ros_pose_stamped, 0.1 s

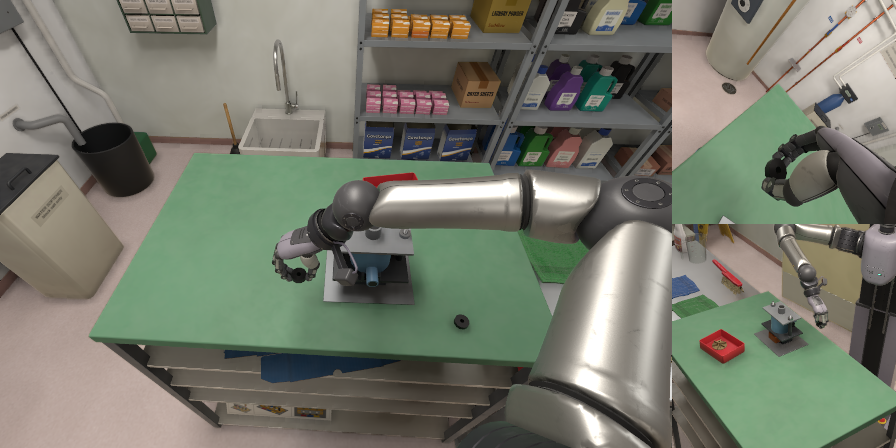R 449 -90 125, 0 0 -100, 52 85 0, 21, tips 13 21 105, 20 54 105, 5 55 105, -8 36 47. Base. Head -22 48. Camera 124 -32 619, 62 -25 -74, -38 -93 0
pose: {position: {x: 0.4492, y: -0.0903, z: 0.1253}, orientation: {x: 0.272, y: 0.962, z: 0.000, w: 0.001}}
gripper: {position: 0.0208}
thumb: {thumb_x: 0.0126, thumb_y: 0.0211, thumb_z: 0.1046}
index: {index_x: 0.0198, index_y: 0.0540, index_z: 0.1051}
middle: {middle_x: 0.0054, middle_y: 0.0550, middle_z: 0.1046}
ring: {ring_x: -0.0083, ring_y: 0.0358, ring_z: 0.0474}
base: {forward: 0.0000, left: 0.0000, turn_left: 0.000}
head: {pan: -0.385, tilt: 0.837}

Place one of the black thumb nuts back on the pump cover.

pose: {position: {x: 0.4624, y: -0.1180, z: 0.1707}, orientation: {x: 0.172, y: 0.985, z: 0.001, w: 0.001}}
gripper: {position: 0.0058}
thumb: {thumb_x: 0.0137, thumb_y: 0.0316, thumb_z: 0.1021}
index: {index_x: 0.0190, index_y: 0.0487, index_z: 0.1037}
middle: {middle_x: 0.0052, middle_y: 0.0507, middle_z: 0.1033}
ring: {ring_x: -0.0083, ring_y: 0.0354, ring_z: 0.0477}
base: {forward: -0.0001, left: 0.0001, turn_left: 0.000}
